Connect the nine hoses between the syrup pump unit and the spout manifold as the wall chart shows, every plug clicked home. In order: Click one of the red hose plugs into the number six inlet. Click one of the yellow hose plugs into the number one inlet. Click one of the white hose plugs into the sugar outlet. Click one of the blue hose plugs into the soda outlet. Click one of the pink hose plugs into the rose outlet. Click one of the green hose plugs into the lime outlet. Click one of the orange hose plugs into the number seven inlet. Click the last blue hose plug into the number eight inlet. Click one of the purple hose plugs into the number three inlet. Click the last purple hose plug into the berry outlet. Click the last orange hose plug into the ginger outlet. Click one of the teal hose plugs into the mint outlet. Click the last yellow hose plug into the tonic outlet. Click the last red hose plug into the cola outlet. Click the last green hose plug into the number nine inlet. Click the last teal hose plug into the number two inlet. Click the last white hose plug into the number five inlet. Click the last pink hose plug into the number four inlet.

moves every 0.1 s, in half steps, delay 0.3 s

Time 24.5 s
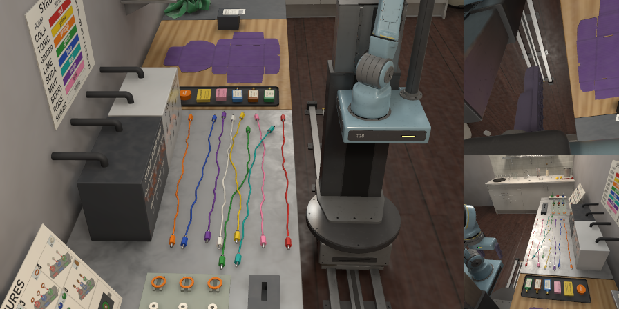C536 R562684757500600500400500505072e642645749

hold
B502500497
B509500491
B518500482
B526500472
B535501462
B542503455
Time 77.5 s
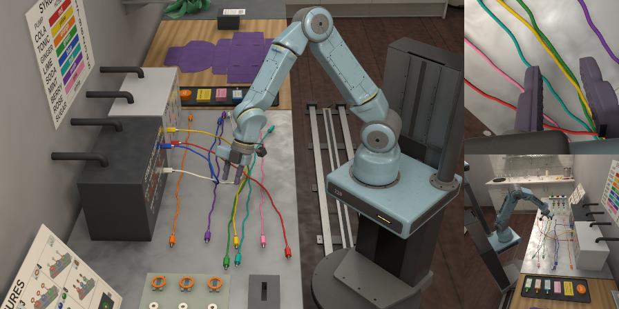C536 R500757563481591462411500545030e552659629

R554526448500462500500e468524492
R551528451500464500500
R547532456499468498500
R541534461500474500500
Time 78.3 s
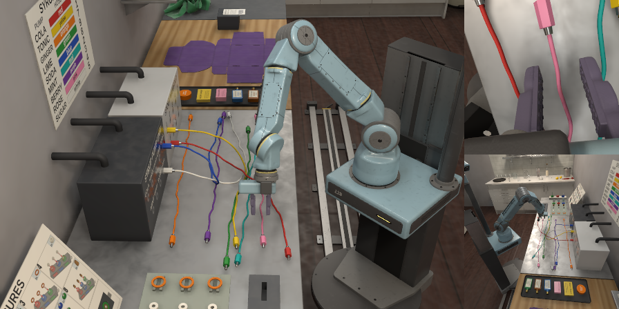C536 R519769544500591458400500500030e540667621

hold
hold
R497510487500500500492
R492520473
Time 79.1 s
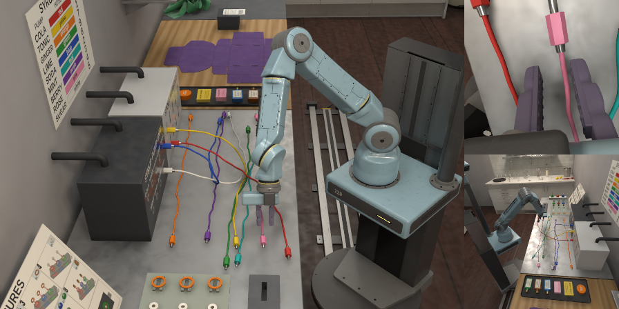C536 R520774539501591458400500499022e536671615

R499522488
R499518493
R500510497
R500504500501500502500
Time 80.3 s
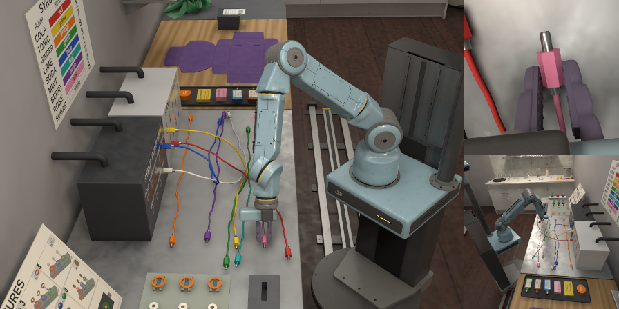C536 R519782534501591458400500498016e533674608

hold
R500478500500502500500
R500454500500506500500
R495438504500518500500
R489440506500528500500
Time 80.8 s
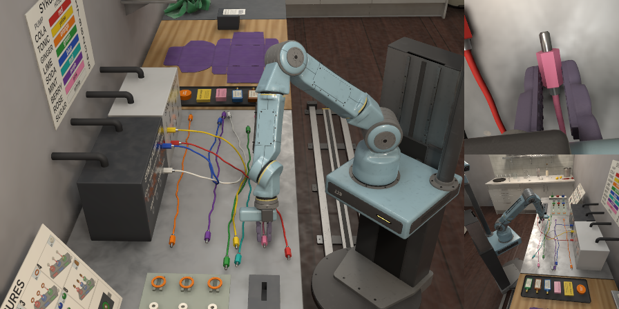C536 R519780534501591458400500499016e534674609

R478446514500534500500
R467456523500536500500
R456468531500536500500
R451480535500536500500
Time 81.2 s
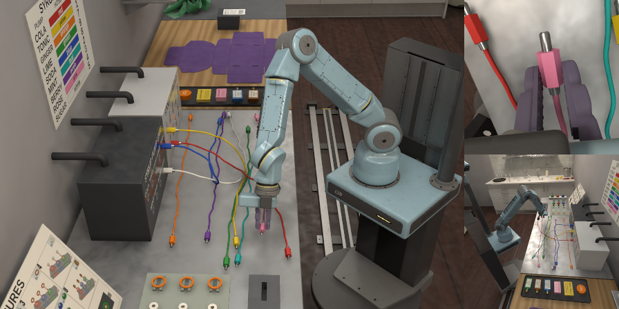C536 R516768536493591459402500518016e543664610

R448492538500536500500
R448500538500536500500
R447504539500538500500
R448504540501538502500
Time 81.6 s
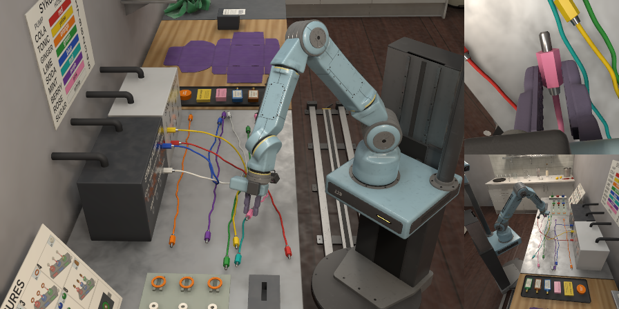C536 R506763543482591462410500543016e549660611

R448502540501536502500
R448502540500536500500
R448504540500536500500
R449506539501536502500
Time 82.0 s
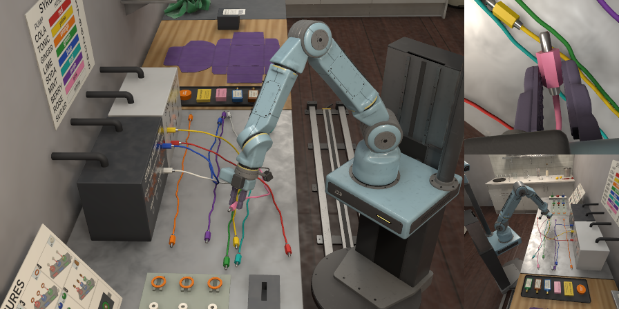C536 R495764552472591469425500567016e550659608

R448504540501538502500
R447504539500538500500
R448504540500536500500
R448504540501536502500
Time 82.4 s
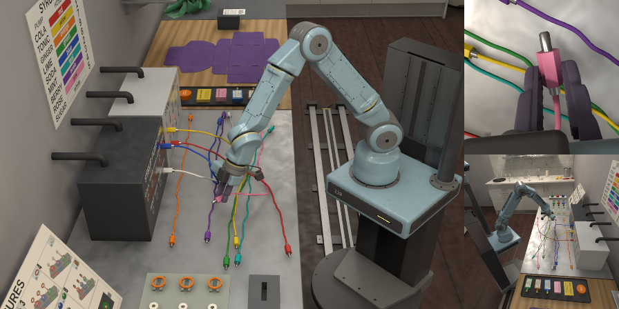C536 R482765562464591479450500586016e549660604

R447504539501536502500
R444506536500536500500
R442508532500538500500
R439510529500536500500
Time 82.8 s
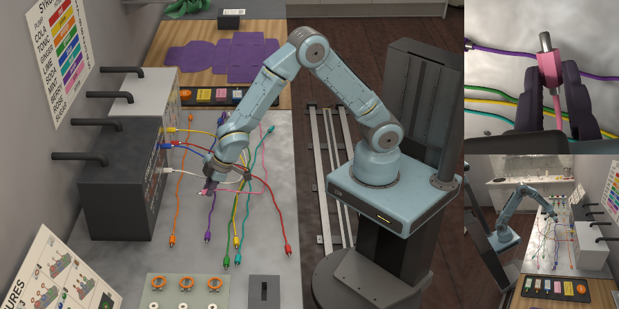C536 R472766569459591488472500596016e547663599

R440512524500532500500
R442514520500526500500
R452512509501514502500e469532496
R464510505e475526504
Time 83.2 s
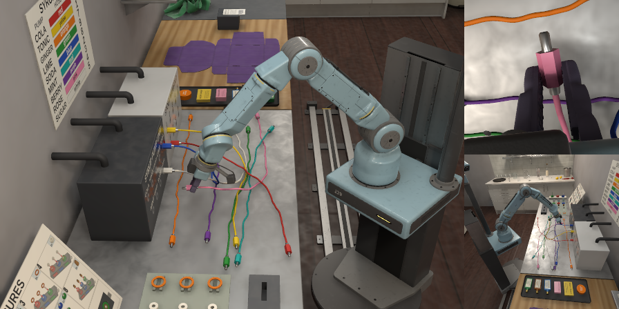C536 R459768576458591499498500600016e541669594

R481506505
hold
hold
hold
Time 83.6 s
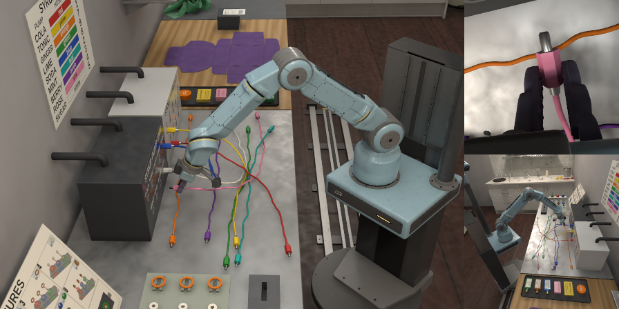C536 R451770577458591502504500600016e536675593

R491498512
R483496521499500498500
R478496524500500497500
R479496519
R480496513
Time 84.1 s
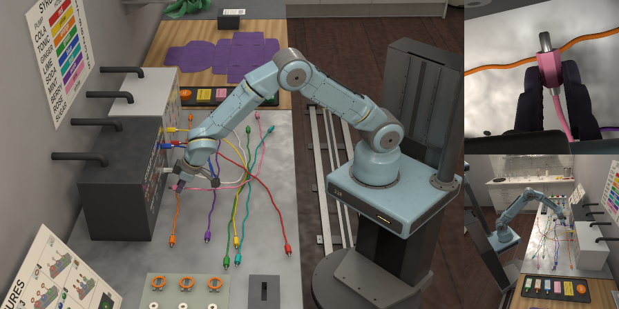C536 R450770579458591502504500600016e535676596

R481498507
R481500502
R482502499
R483500501
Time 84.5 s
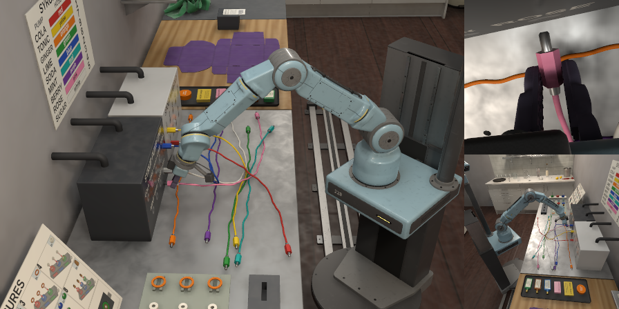C536 R445769583459591502504499600016e532678598

R480500500
R477500500
R476500501
hold
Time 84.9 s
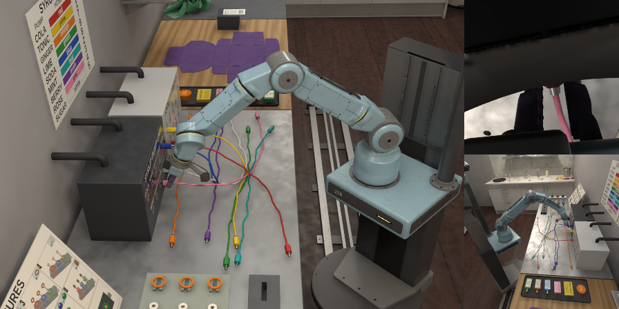C536 R442769583459591502504499600016e530680598

hold
R493500501
R500500500
R501500502
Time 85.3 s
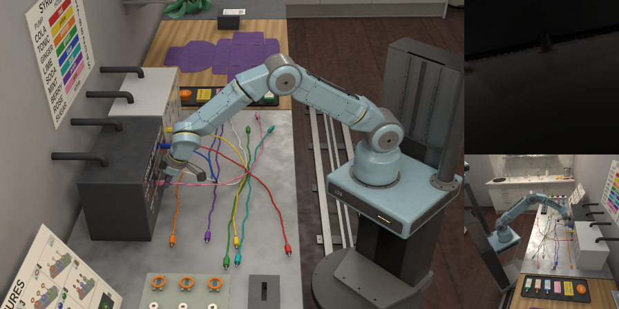C536 R440769583460592502505499600016e529682599

hold
hold
hold
R501500502500500500514
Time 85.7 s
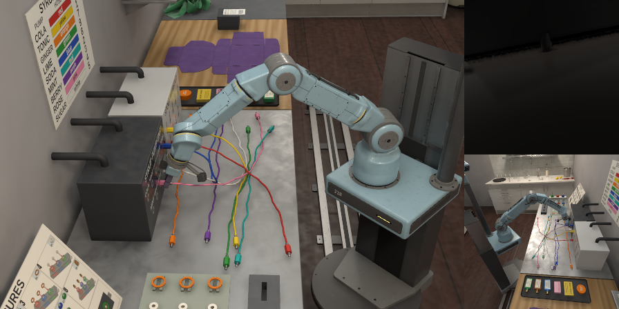C536 R440769583459591502504500600016e530681599

hold
hold
hold
R506490498
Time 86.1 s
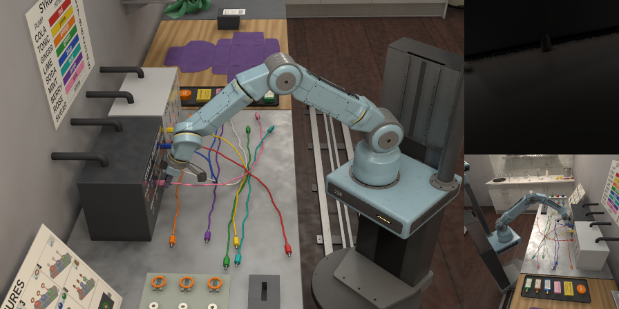C536 R440769583459591502504500600026e530681599

R516476495
R534464494500496500500
R554464494500484500500
R563470487500474500500
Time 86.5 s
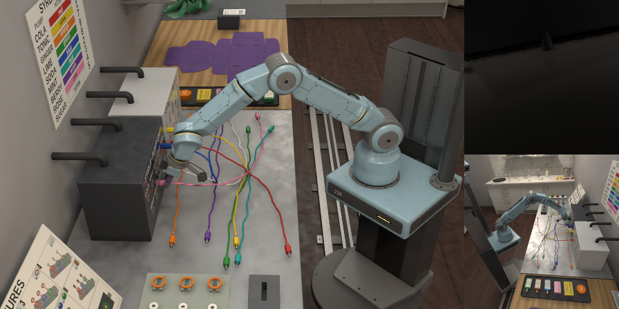C536 R442767583459591502504500600030e531679598

R561480471500466500500
R554492458500462500500
R549498452500460500500
R544502449499462498500
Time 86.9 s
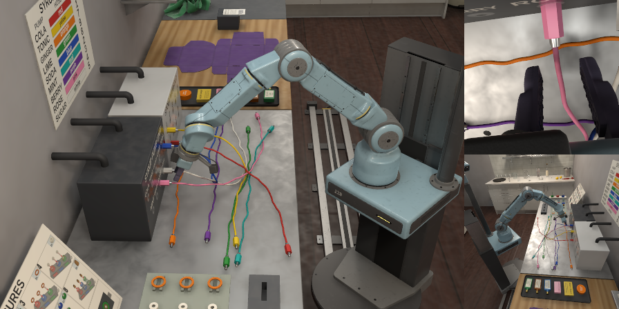C536 R453761580458591496490500600030e540668602

R540504447499462498500
R538506445500460500500
R538506445500460500500
R538506445500460500500
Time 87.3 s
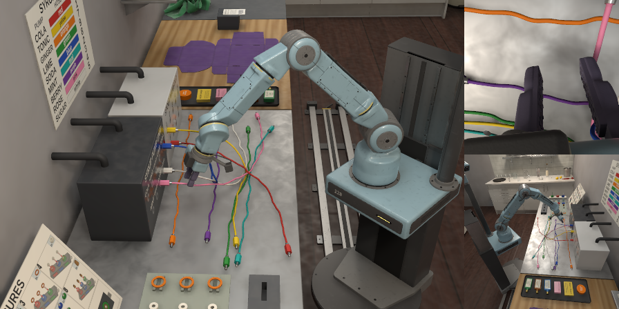C536 R464760568462591483459500591030e542666606

R538506445500462500500
R538506445500462500500
R538504445499462498500
R538504448497462500500
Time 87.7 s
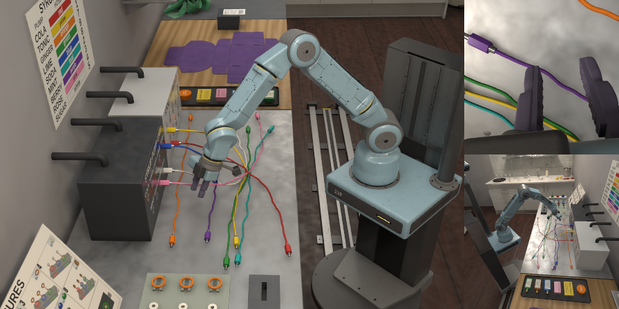C536 R472762556469591473434499575030e541666608

R537506446498460501500
R537508446500460500500
R537508446499462498500
R538508448499462498500
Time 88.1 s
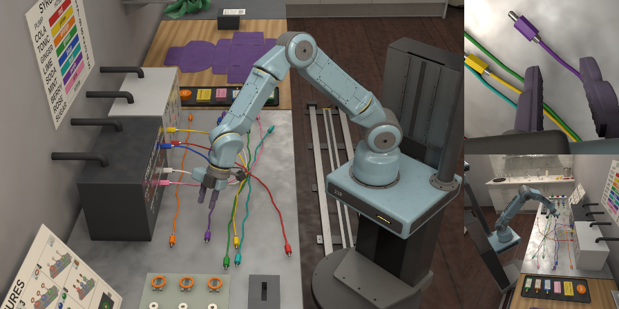C536 R480763546476591465417500556030e539669609

R537508446500460500500e474528500
R535512447500462500500
R533518452500464500500
R528524458500472500500
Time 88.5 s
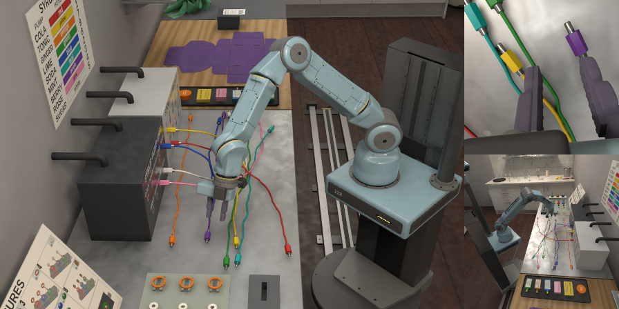C536 R489764533489591460403500525030e534674609

R521532468499484498500
R514528482
R507514492
hold
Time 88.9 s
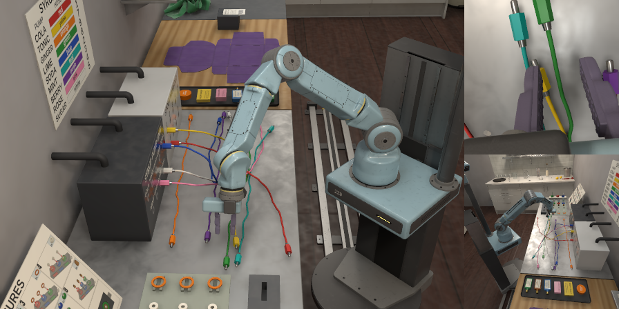C536 R494769524498591458400500506030e529680606

hold
hold
R494504479501500502492
R491510456
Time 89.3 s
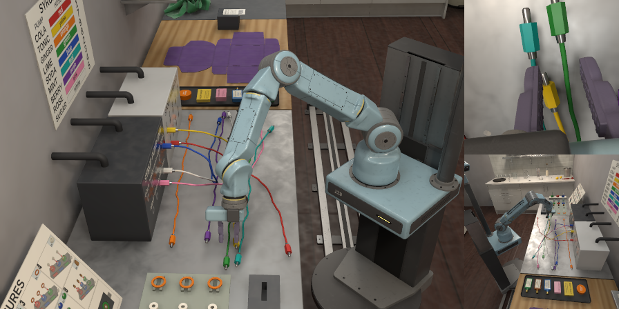C536 R495771522499591458400501504030e529681605

R492516443
R490518445
R491522456
R495530471
R496532488
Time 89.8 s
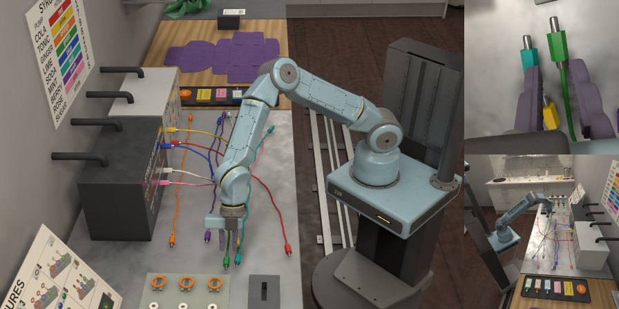C536 R494774514498591458400500504022e527686595

R499532498
R500520513
R502508522
R501500524
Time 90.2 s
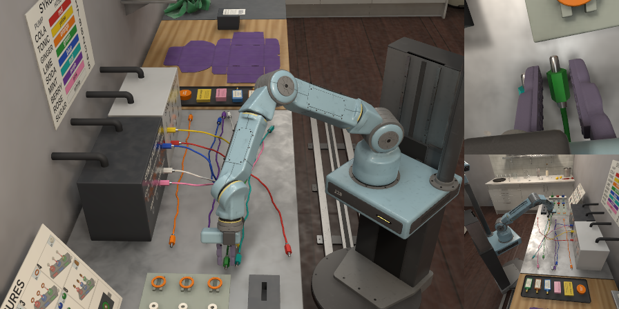C536 R492780508498591458400500504022e525691591

R500500523
R501500514
hold
hold
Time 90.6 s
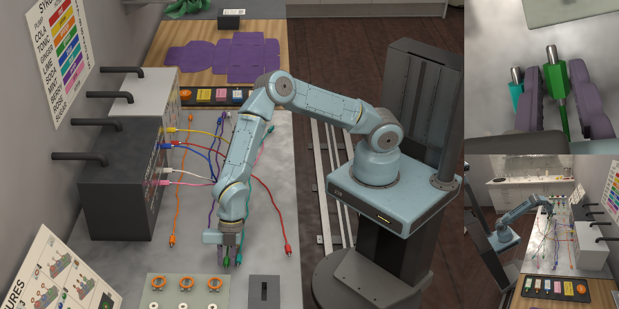C536 R493782512498591458400500505022e525689595

R500500500500498500478
hold
hold
hold
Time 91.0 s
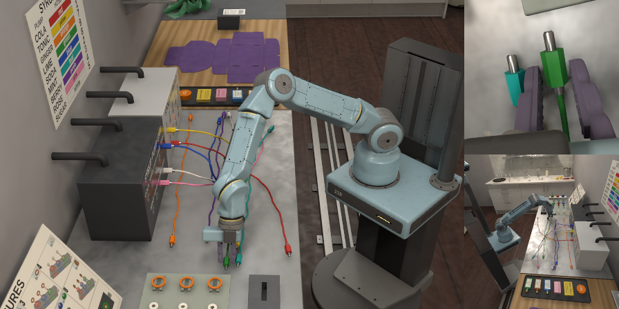C536 R493782514498591458400500504021e525689595

hold
hold
hold
hold
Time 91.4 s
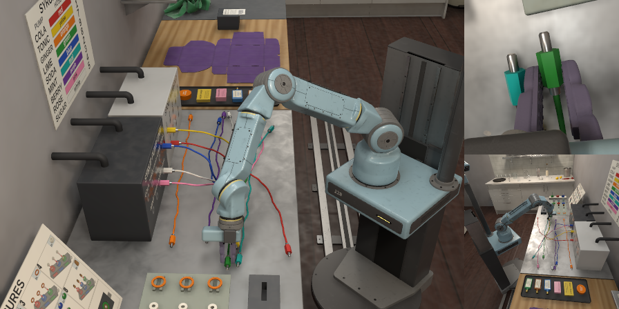C536 R493782514498591458400500504016e524689595

R500476500500504500500
R499448498500508500500
R500426497500518500500
R500416497500528500500
R500408497500534500500
R497404500500538500500
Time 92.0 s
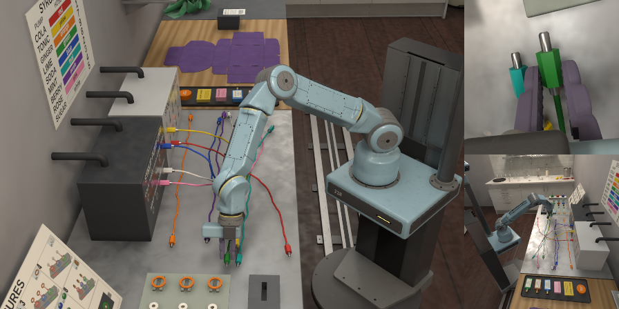C536 R493775513496591458400500508016e529683596

R495404506500540500500
R492412519500538500500
R480432543500538500500
R470454566500540500500e534464527
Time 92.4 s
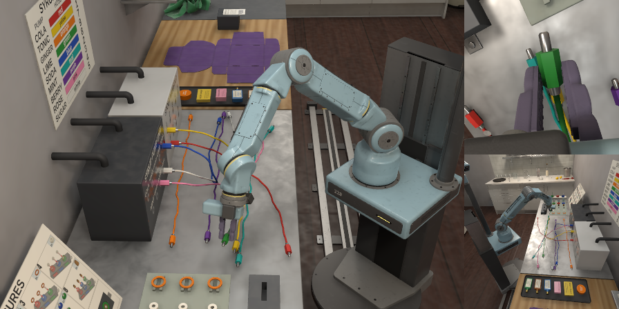C536 R492755513485591460406500535016e542668594

R465478583502540499500e523474530
R463496587502538499500e518480524
R463508587500538500500
R463510587500538500500
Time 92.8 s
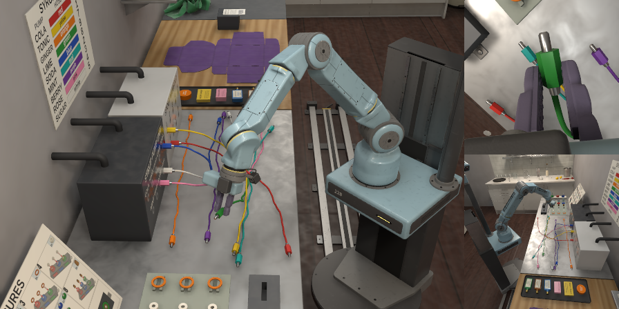C536 R487741527473591467423500564016e550660598

R463510589500538500500
R462510588500538500500
R463510589500540500500
R463510589500540500500
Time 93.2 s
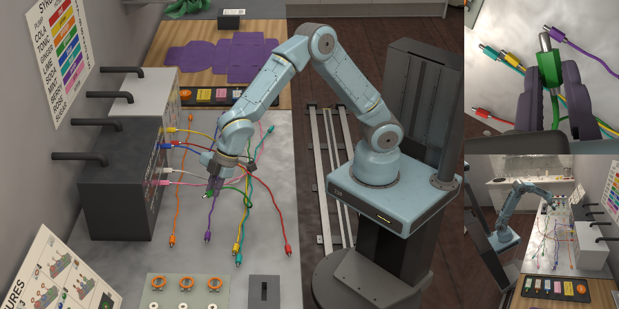C536 R479743545465591476444500583016e553657602

R462510588501538502500
R460510586503538500500
R456512584502538499500
R452514578500538500500
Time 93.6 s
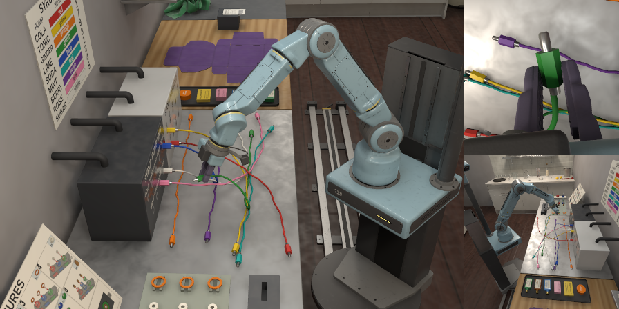C536 R472745562460591485467501594016e553657604

R442518565500534500500
R438520548500526500500
R447518526500514500500
R461512512501506502500
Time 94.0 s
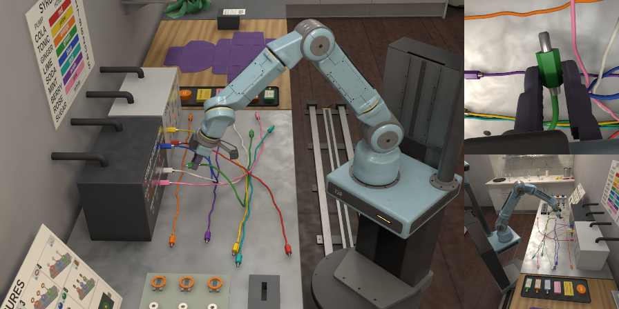C536 R460748581458591499498500600016e548661604

R478506504
hold
hold
hold
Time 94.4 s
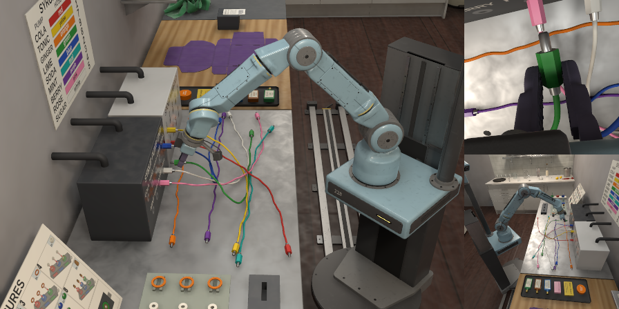C536 R452751585458591502505500600016e542666603

hold
R493498511
R483496521
R478496524499502498500
R479496522
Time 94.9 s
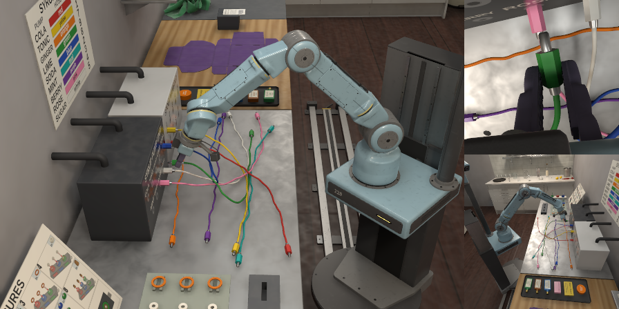C536 R451751585458591502505500600016e542666603

R478498514
R481500507
R481500502
R483498501501500502500
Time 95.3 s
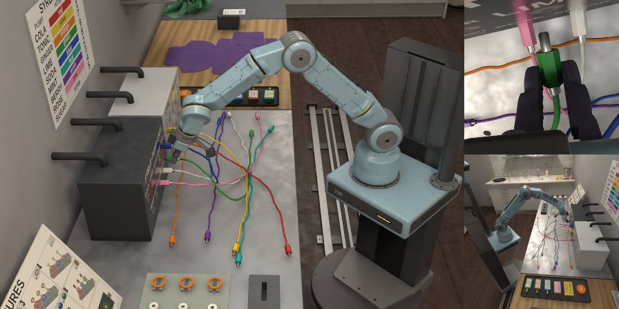C536 R446750590458591502506500600016e539669606

R483502501
R478500502
R476500501
R476500501
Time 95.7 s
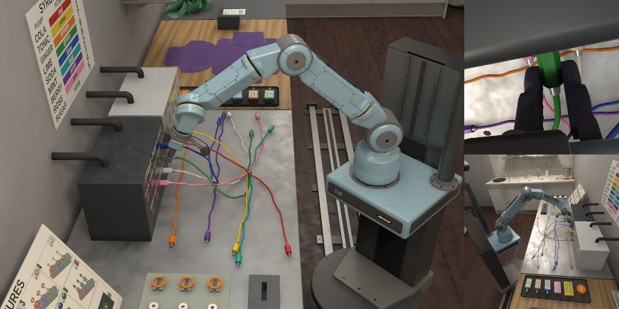C536 R443750591458591502506500600016e536671606

hold
hold
R494500502
R501500502
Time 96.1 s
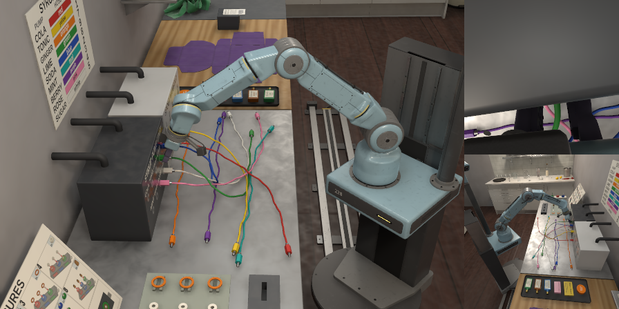C536 R441750591459591503506500600016e535673606

hold
hold
R501500502500500500514
hold
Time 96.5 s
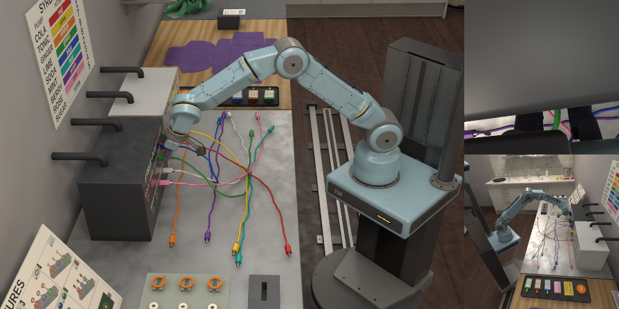C536 R441750591458591502505500600016e535672606

hold
hold
R503498500
R510484497
